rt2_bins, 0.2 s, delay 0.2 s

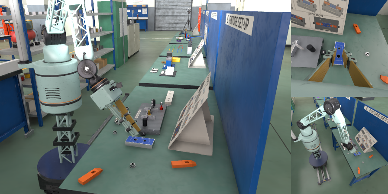R -683 -570 74, -17 -59 -79, -96 27 0, 28. Base. Camera -1640 -615 586, 94 -1 -35, -1 -100 0

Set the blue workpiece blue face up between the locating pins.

0 128 128 128 128 128 128 156 128 128 128
